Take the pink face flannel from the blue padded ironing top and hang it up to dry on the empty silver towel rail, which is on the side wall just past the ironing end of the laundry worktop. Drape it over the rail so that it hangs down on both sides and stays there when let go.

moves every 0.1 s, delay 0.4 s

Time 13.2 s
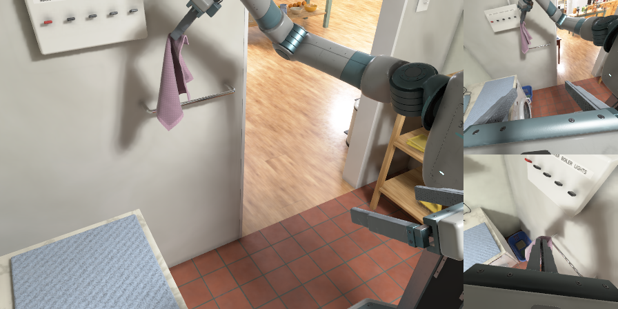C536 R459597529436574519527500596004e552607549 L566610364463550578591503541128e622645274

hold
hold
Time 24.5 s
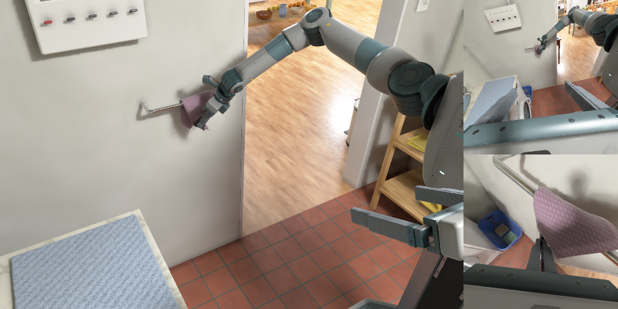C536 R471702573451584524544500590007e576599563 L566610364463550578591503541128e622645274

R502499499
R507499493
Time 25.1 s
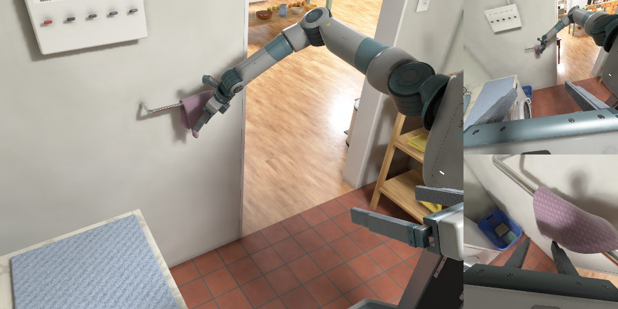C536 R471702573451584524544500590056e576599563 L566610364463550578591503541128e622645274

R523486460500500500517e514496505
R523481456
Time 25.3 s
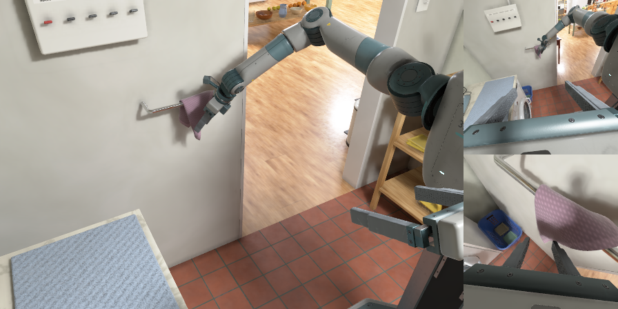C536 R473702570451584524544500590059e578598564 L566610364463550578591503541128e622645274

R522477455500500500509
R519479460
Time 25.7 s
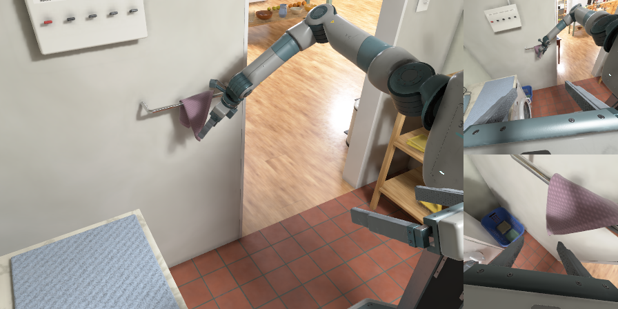C536 R480700560451584524544500590091e582597565 L566610364463550578591503541128e622645274

hold
hold
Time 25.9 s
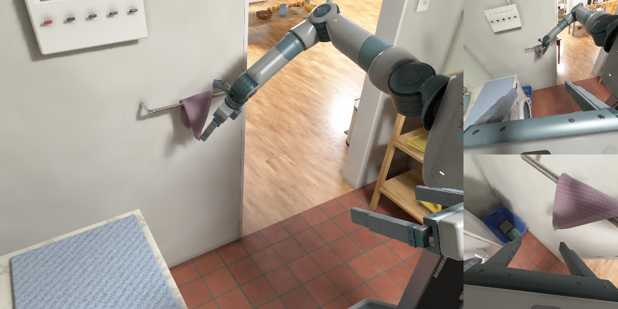C536 R482697554451584524544500590100e583596565 L566610364463550578591503541128e622645274

R502498498
hold
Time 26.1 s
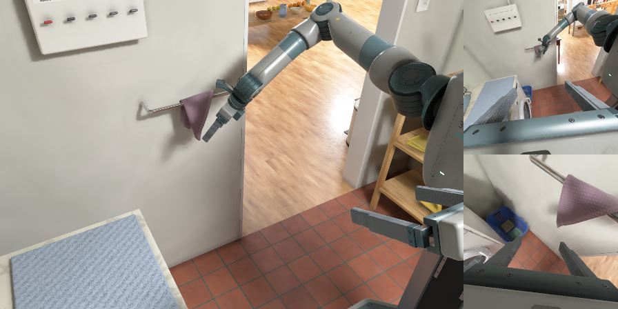C536 R485694548451584524544500590100e584595565 L566610364463550578591503541128e622645274

hold
hold
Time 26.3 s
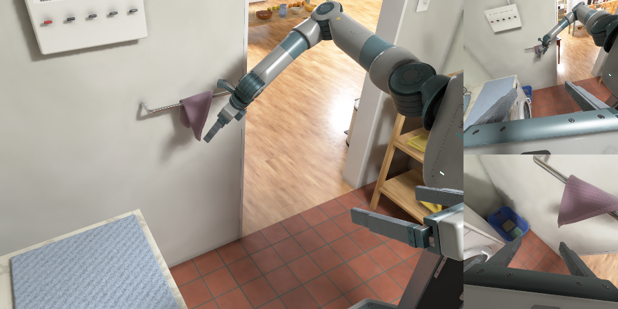C536 R486693546451584524544500590100e584595566 L566610364463550578591503541128e622645274

hold
hold
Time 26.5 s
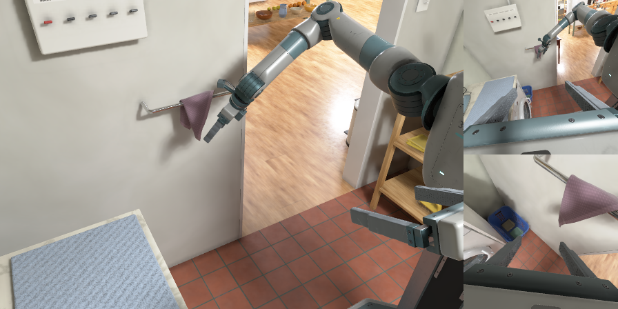C536 R486693546451584524544500590100e584595566 L566610364463550578591503541128e622645274

hold
hold
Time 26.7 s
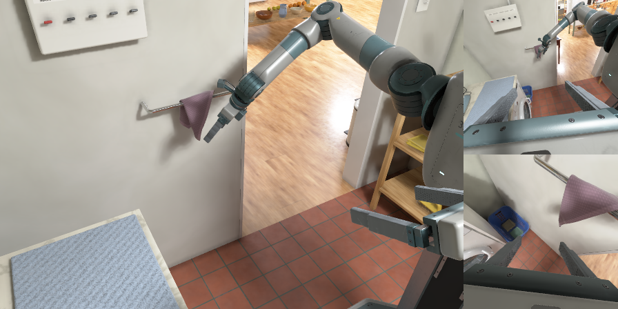C536 R486693546451584524544500590100e584595566 L566610364463550578591503541128e622645274

hold
hold
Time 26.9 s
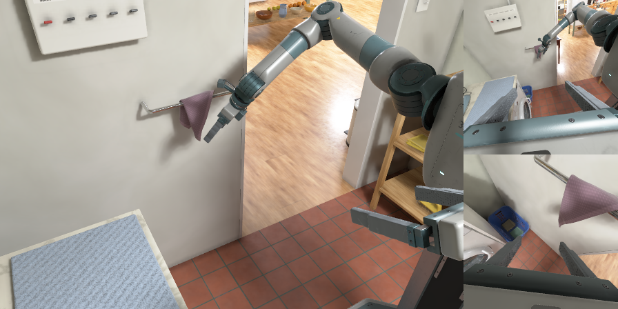C536 R486693546451584524544500590100e584595566 L566610364463550578591503541128e622645274

hold
hold
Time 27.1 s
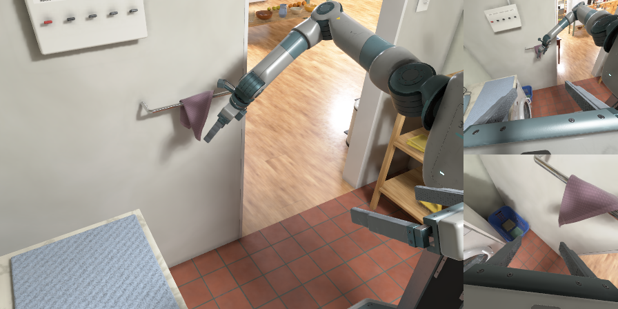C536 R486693546451584524544500590100e584595566 L566610364463550578591503541128e622645274

hold
hold
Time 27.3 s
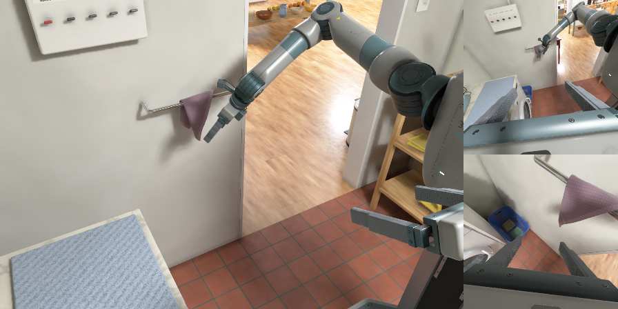C536 R486693546451584524544500590100e584595566 L566610364463550578591503541128e622645274

hold
hold
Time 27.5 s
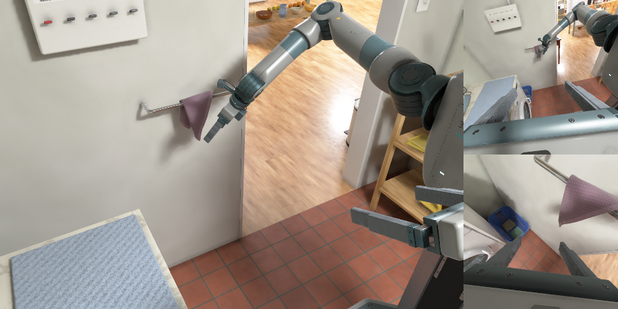C536 R486693546451584524544500590100e584595566 L566610364463550578591503541128e622645274

hold
hold
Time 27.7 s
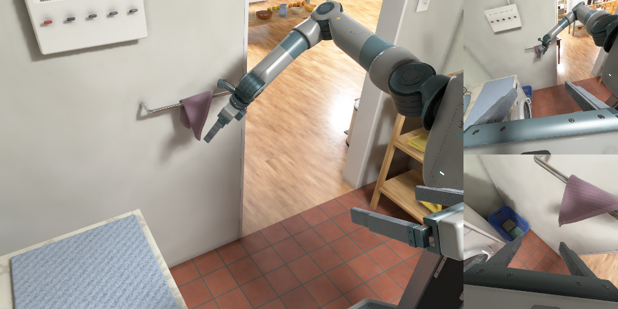C536 R486693546451584524544500590100e584595566 L566610364463550578591503541128e622645274

done
